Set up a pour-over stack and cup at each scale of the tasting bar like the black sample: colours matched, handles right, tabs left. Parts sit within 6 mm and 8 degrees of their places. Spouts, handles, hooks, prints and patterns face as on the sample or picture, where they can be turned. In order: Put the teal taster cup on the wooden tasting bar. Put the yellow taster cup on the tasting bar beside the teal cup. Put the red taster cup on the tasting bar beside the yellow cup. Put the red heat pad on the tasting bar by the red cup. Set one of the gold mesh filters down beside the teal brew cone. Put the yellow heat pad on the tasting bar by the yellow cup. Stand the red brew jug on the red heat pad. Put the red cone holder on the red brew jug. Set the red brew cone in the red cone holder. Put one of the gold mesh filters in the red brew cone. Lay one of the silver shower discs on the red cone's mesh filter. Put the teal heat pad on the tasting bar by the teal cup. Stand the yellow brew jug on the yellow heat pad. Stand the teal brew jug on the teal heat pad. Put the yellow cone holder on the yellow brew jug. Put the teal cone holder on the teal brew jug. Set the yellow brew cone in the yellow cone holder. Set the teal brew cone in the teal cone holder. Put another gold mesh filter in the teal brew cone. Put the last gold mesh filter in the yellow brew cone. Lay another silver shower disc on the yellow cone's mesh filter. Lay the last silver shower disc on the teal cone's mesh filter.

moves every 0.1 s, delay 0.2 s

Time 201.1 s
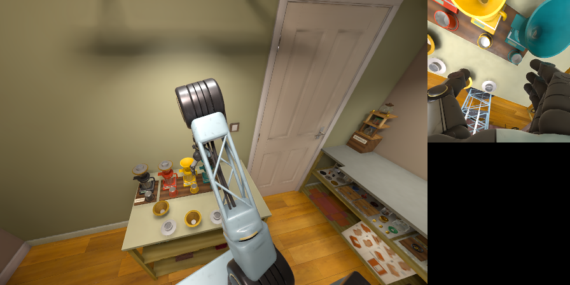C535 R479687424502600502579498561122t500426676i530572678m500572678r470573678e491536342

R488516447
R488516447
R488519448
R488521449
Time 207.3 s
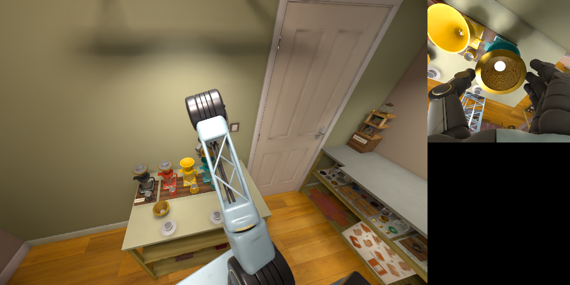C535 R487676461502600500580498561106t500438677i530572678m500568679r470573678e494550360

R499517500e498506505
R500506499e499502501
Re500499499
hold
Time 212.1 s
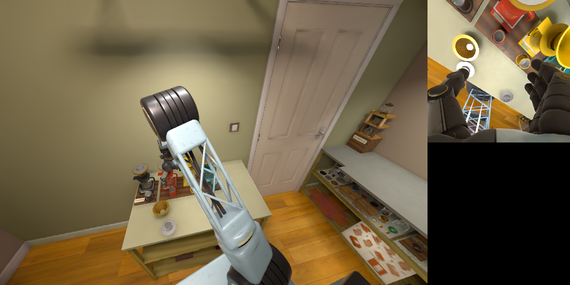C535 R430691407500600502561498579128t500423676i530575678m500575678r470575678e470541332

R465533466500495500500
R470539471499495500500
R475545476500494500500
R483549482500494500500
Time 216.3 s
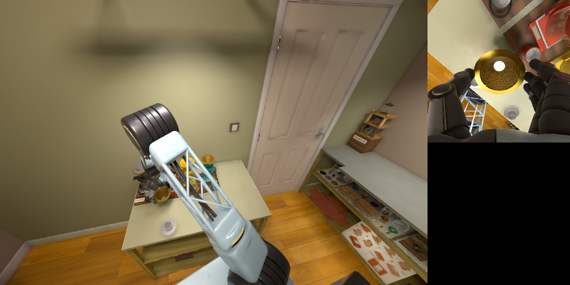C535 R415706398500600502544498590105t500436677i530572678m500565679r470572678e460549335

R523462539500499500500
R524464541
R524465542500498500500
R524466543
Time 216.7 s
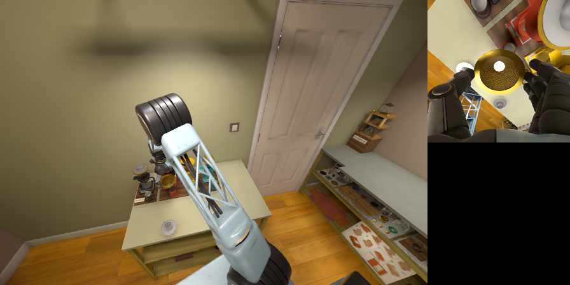C535 R424690413500600502543498590105t500436677i530572678m500565679r470572678e470544338

R524467542
R525467542500499500500
R525467542
R525470543500499500500
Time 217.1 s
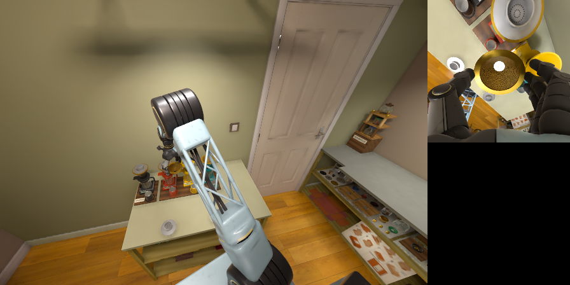C535 R434676431500600502541498591105t500436677i530572678m500565679r470572678e477543343

R524476544500499500500
R523499541500499500500
R521523536500499500500
R514543524
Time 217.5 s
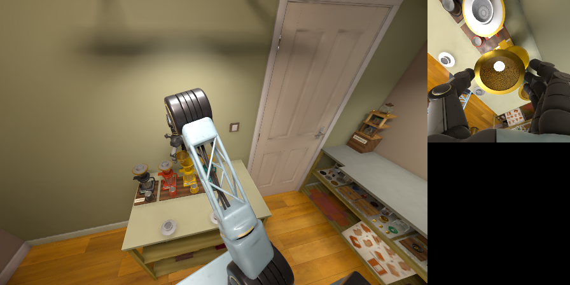C535 R444667448500600502540498592105t500436677i530572678m500565679r470572678e483546351

R507549513500499500500
R502543504501499500500
R501532501
R500517500
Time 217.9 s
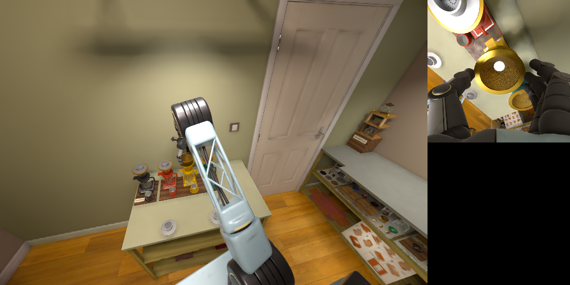C535 R448685455500600501539499592105t500437677i530572678m500565679r470572678e481556361

hold
R500500500
hold
hold
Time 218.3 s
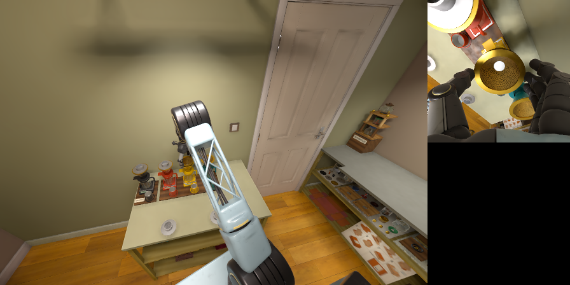C535 R448689455500600502539498592105t500436677i530572678m500565679r470572678e481558362

R501500500
R501501499
R501503500
R500505500
R500506500
R500506500
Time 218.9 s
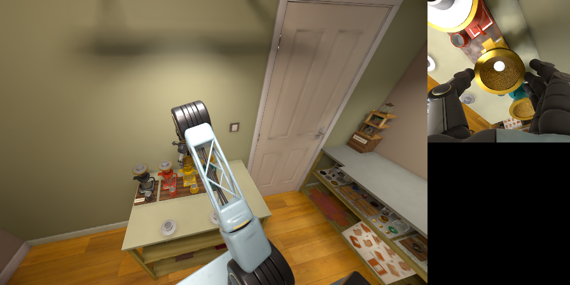C535 R448690455500600502539498592105t500436677i530572678m500565679r470572678e481559362

R501505500
R501505500
R500506500
R500506500
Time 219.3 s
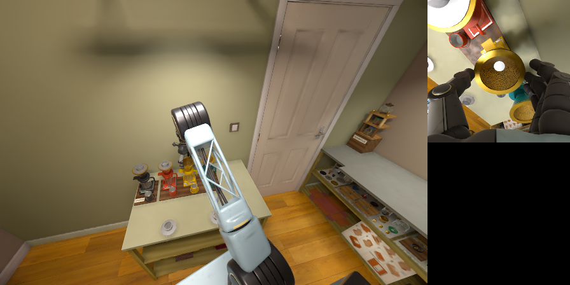C535 R448693455500600502539498592105t500437677i530572678m500565679r470572678e480560363

R500499500
hold
hold
hold
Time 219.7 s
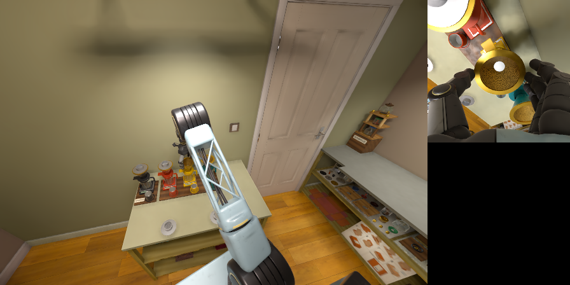C535 R448693455500600502539498592105t500437677i530572678m500566679r470572678e480560363

hold
hold
Rt500503500m500495500
R500499500t500501500m500499500
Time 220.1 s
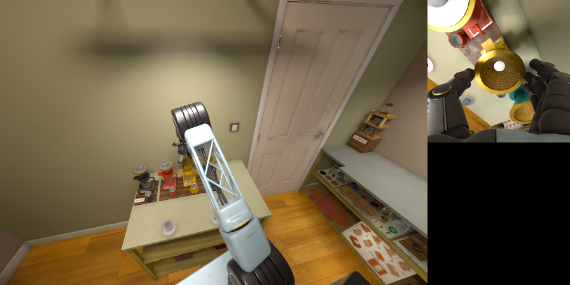C535 R448693455500600502539498592105t500437677i530572678m500566679r470572678e480560363

Rt500499500m500501500r500501500
Ri500501500
Rt500499500i500502500m500501500r500502500
Rt500498500i500503500m500501500r500502500
Rt500495500i500505500m500504500r500505500
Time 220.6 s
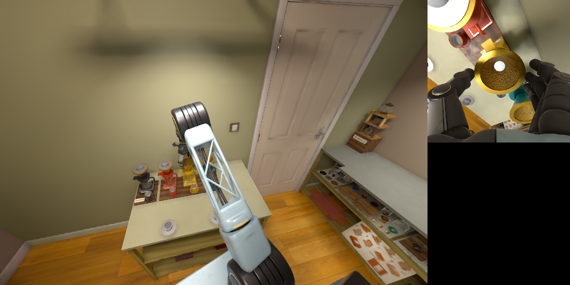C535 R448693455500600502539498592108t500436677i530572678m500567679r470572678e480560363

R500499500i500503500r500503500
R500495500t500493500i500501500m500505500r500501500
R500490500t500493499r500499500
R500484499t500493499i500498500r500498500
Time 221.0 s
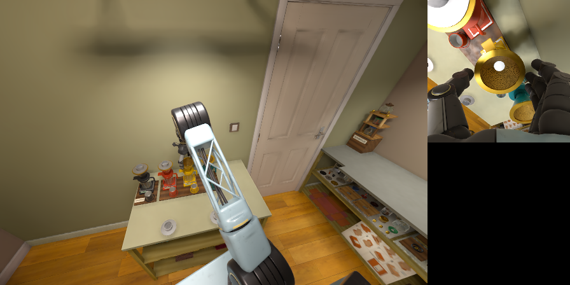C535 R448692455500600502539498592116t500432677i530576679m500571679r470576678e480559363

R500482499m500502500
R500488500t500497499
Rt500498499m500501499
hold
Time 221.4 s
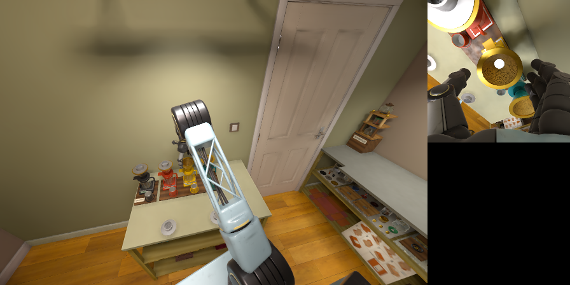C535 R448686455500600502539498592125t500425677i530574679m500574679r470574678e481556361

hold
hold
R499488493t500504500i500498500m500496500r500497500
R498479485t500507500i500494500m500493500r500494500
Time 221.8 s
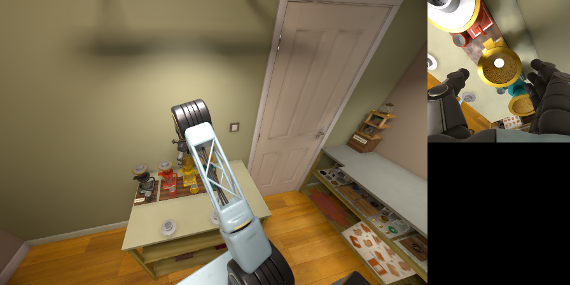C535 R448686455500600502539498592127t500424676i530574679m500574678r470574678e481557361

R494479468t500510500i500491500m500490500r500491500
R491491454t500510500i500489500m500489500r500490500
R488503447499500500500i500489500m500489500r500489500
R488510446t500506500i500489500m500489500r500489500
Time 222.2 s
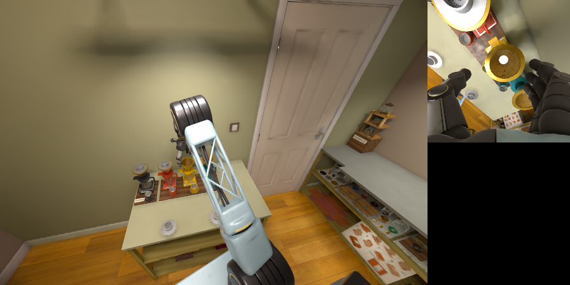C535 R446680446500600502539498592112t500431676i530567678m500566678r470567678e481548352

R489515447t500505500i500489500m500489501r500489500
R489517448t500507500i500489500m500488501r500488500
R489518449499500500500t500508500i500489500m500488500r500488500
R489519449t500509500i500489500m500495500r500489500
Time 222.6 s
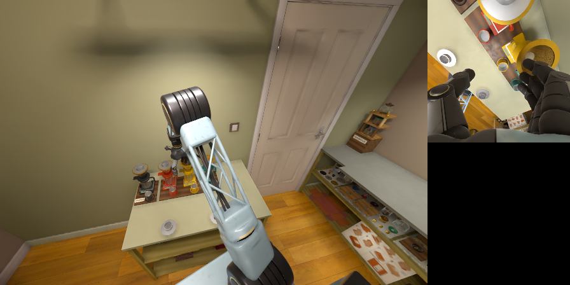C535 R442684425500600502539498592092t500437676i530554678m500553678r470554678e480541341

R489519450t500509500i500495500m500496500r500495500
R489519449t500509500i500496500m500497500r500496500
R489520449t500510500r500498500
R489522449t500502500i500497500r500497500
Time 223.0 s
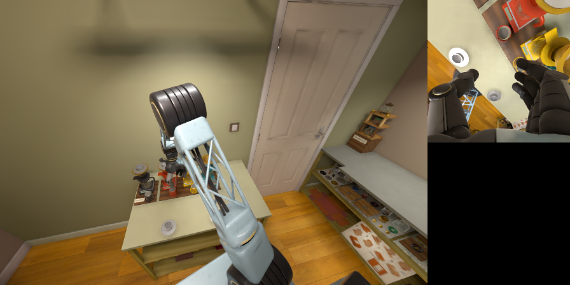C535 R437692404500600501539499592074t500447676i530544678m500545678r470543678e476537333

R489523451499500500500t500501500i500499500r500499500
R489525452t500502500m500499500
R490528454i500499500r500499500
R491532455t500508499i500496499m500496499r500497499
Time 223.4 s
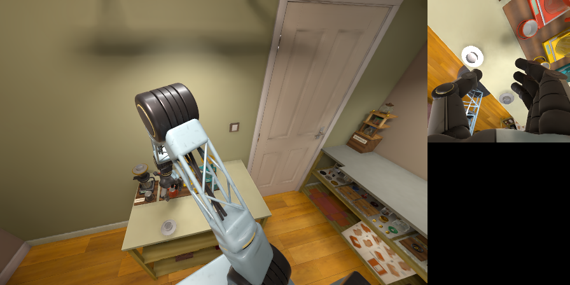C535 R433701384500600501539499592067t500452676i530542678m500542678r470541678e471537328

R492536459t500502500i500500499m500499500r500501500
R492540464t500502500i500501500r500501500
R494543472
R495544479m500501500r500501500
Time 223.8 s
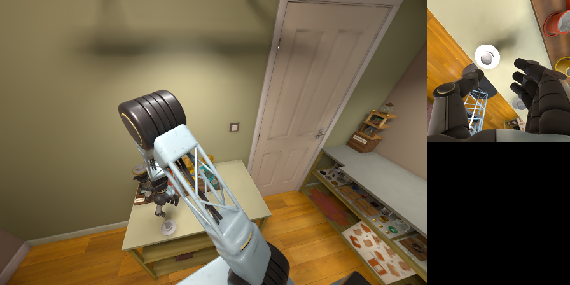C535 R429714366500600501539499592061t500456676i530540678m500540678r470540678e461543326

R498538488
R499528494
R500515499
hold
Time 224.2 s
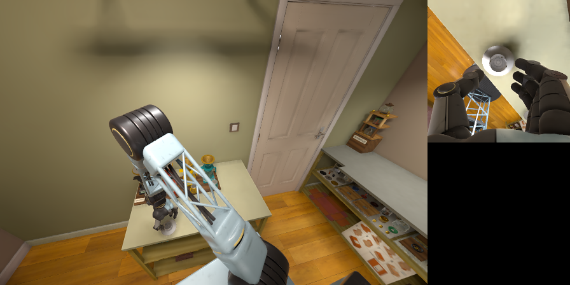C535 R428731358500600500538500592062t500456676i530541678m500541678r470541678e453553330

hold
hold
hold
R498509500
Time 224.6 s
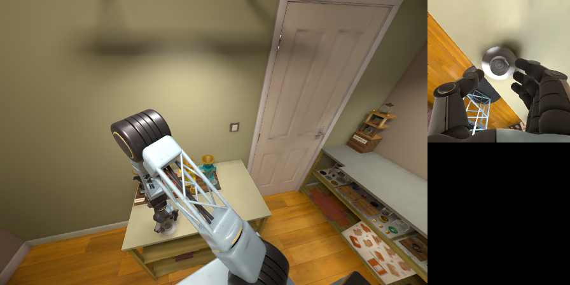C535 R427733358500600500538500592062t500456676i530541678m500542678r470541678e452554331

R497519500
R498524500
R500520500
R501512500500500500500
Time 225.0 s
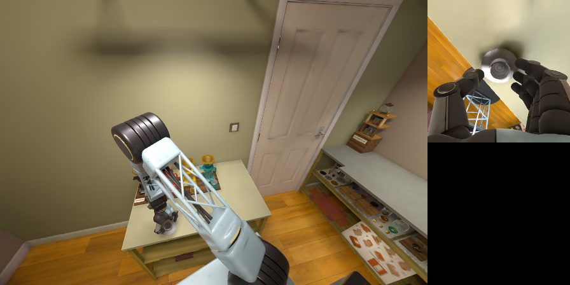C535 R427739358500600500538500592062t500456676i530541678m500542678r470541678e450559333

hold
hold
hold
hold
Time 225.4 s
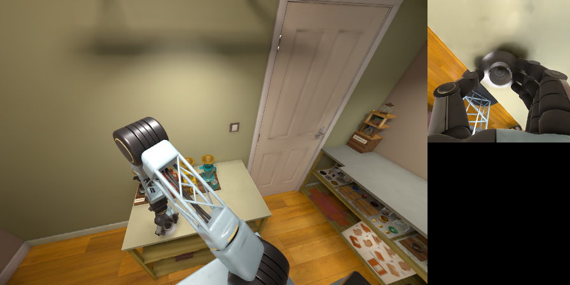C535 R427743358500600500538500592062t500456676i530541678m500542678r470541678e448562335

hold
Rt500503500i500496500m500496500r500496500
Rt500507500i500493500m500493500r500493500
Rt500510500i500490500m500490500r500490500
Rt500502500i500499500m500499500r500499500
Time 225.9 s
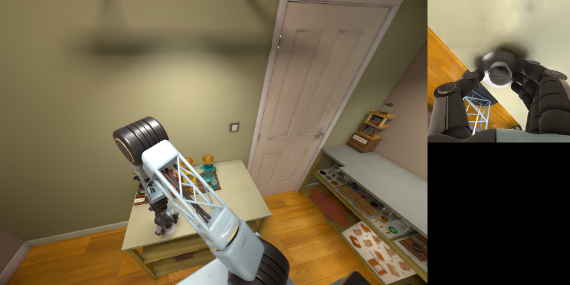C535 R427742358500600500538500592057t500459676i530539678m500539678r470538678e448562335

Rt500504499i500499499m500499499r500500499
Rt500509498i500498499m500496499r500498499
Rt500513496i500494498m500493498r500494498
Rr500495499
R500492500t500513497i500493499m500488498r500493499
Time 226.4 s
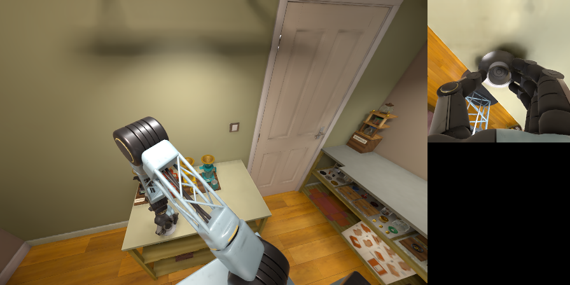C535 R427743358500600500538500592048t500465675i530534677m500536678r470534677e448562335

R501480501t500511498m500486498
R501465503i500496500m500485498
R502453506t500510498i500497500m500482497r500497500
R502447510t500511498i500497500r500497500
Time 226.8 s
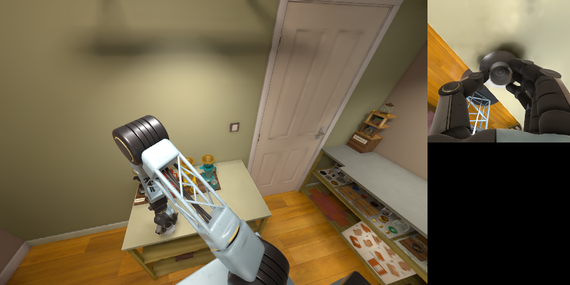C535 R427737359500600500538500592046t500469674i530526676m500539679r470527676e452556332

R503447516m500482496
R505450522
R507453528m500484497r500499500
R508456533t500509497m500485497
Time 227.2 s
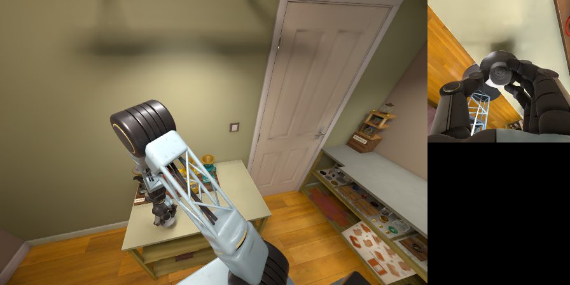C535 R428717363500600500538500592046t500469675i530524676m500538679r470524676e462542324

R509461538t500508498i500501500m500486497r500501500
R509466543t500507499m500486498r500501501
R510471546t500506499i500502501m500487498r500502501
R511475548m500486498
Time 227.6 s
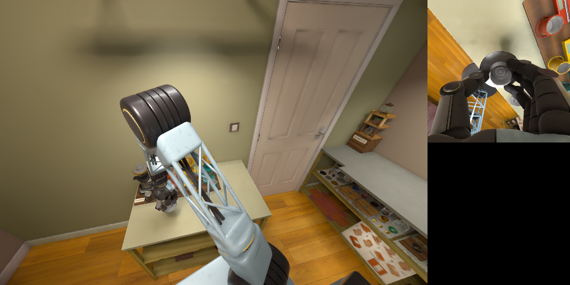C535 R431700377500600500538500592046t500469675i530524676m500538679r470524676e472535324

R511478550m500488497
R511481551t500506498i500501500r500501500
R512484552t500505499i500501500m500489498
R512485552t500504499r500502500
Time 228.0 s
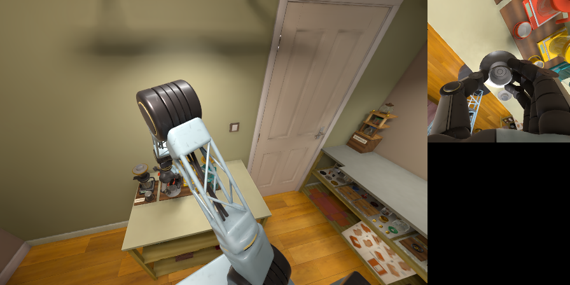C535 R435689397500600500539500592047t500468676i530525677m500538679r470525677e477536331

R512485553t500506498m500487497r500501500
R511485552t500507498
R512487552t500509498i500499500m500487497r500499500
R512488553t500510497m500486497r500498499
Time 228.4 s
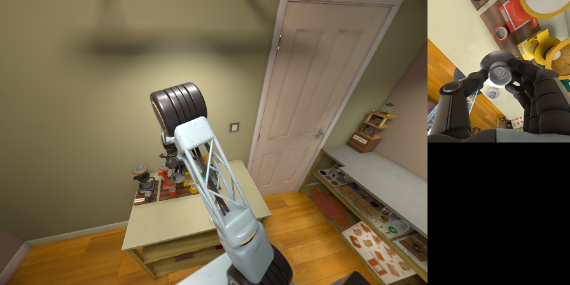C535 R440683418500600500538500592047t500467676i530526677m500537679r470527677e479540340

R512490554t500511497i500498499
R511495553
R511502550t500510498i500499500r500499500
R509510540
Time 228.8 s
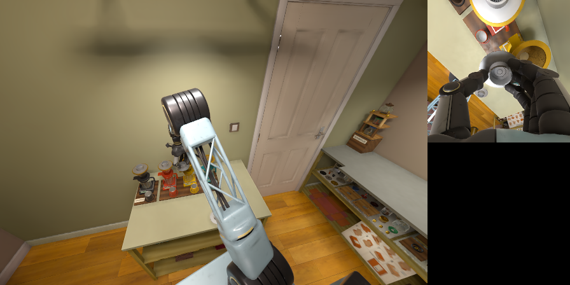C535 R445679440500600500539500592046t500467676i530525677m500537679r470525676e481548351

R506516526
R503515512
R501508503t500509498m500488498
Rt500508498i500501500r500501501
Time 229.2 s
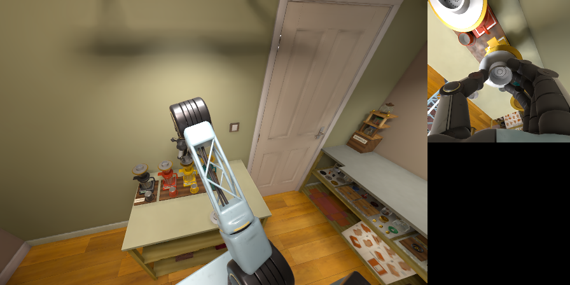C535 R448683454500600499539500592046t500467676i530524677m500537679r470525676e481556360

Rt500507498
Rt500506498i500502500
R500500500t500505499m500489498r500501500
R500501500m500488498
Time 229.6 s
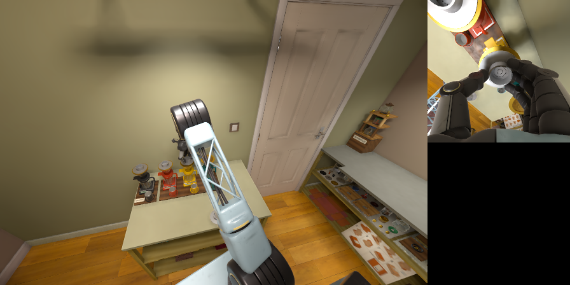C535 R448684455500600500539500592047t500467676i530525677m500537679r470526677e481556360

R499502500t500507498m500487497
R499503500t500508498i500499500m500486497r500499500
R500504500t500509498
R500506500
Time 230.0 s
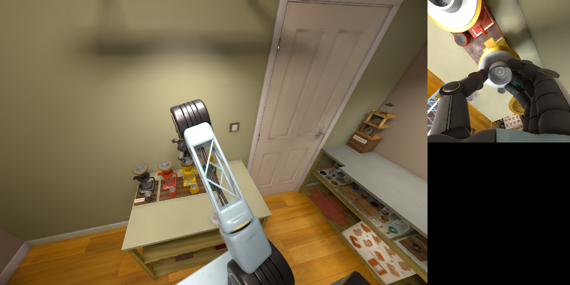C535 R448685455500600500539500592047t500467676i530526677m500537679r470526677e481557361

R500506500
R500506500t500508498m500488497
R501506499
R501506499t500507498i500501500m500489498r500501500
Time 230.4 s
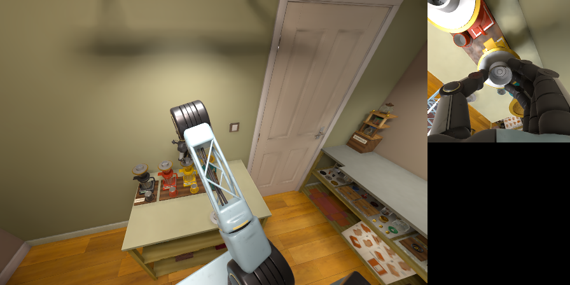C535 R448687455500600500539500592046t500467676i530525677m500537679r470525677e480558361

R500499500m500488498
hold
Rm500487498
hold
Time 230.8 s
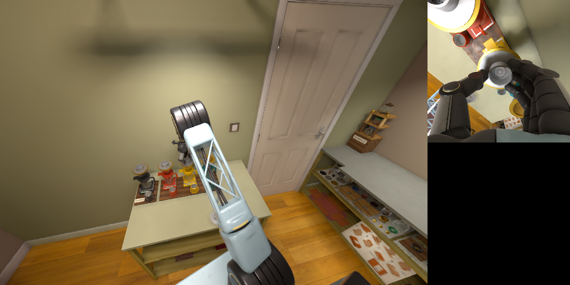C535 R448688455500600500539500592047t500467676i530526677m500537679r470526677e480558361

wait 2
Rt500504499m500492499
R500499500t500501500m500499500
Rt500499500m500501500
Ri500501500r500501500
Rt500499500i500502500m500501500r500502500
R500498500t500499500i500502500r500502500
R500487499t500496500i500505500m500504500r500505500
